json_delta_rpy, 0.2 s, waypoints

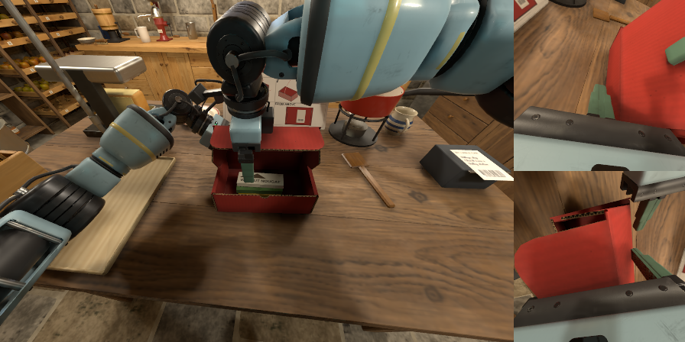R 515 16 139, 15 -1 -99, 99 -2 15, 110. L 634 41 58, -9 -80 -59, -99 4 10, 0. Base. Head 0 46. Camera 225 0 389, 69 0 -72, 0 -100 0

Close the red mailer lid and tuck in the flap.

{"right": {"position": {"x": -11.1, "y": 1.0, "z": 8.1}, "rotation": {"roll": 0.0, "pitch": 4.5, "yaw": 0.0}}, "left": {"position": {"x": -0.3, "y": 0.0, "z": -0.5}}, "head": {"pan": 0.1, "tilt": 0.1}}
